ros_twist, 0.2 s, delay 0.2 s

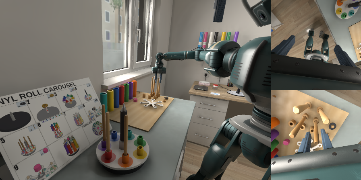R 138 -704 157, -1 0 -100, -98 22 1, 28. L 401 115 503, 0 0 -100, 0 -100 0, 110. Base. Camera 699 343 426, -31 -91 -29, -95 32 4

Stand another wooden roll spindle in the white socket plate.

right_twist: {linear: {x: 0.000, y: 0.000, z: 0.000}, angular: {x: 0.00, y: 0.00, z: 0.00}}
right_gripper: {position: 0.000}
left_twist: {linear: {x: 0.000, y: 0.000, z: 0.000}, angular: {x: 0.00, y: 0.00, z: 0.00}}
left_gripper: {position: 0.110}
cmd_vel: {linear: {x: 0.000, y: 0.000}, angular: {z: 0.00}}
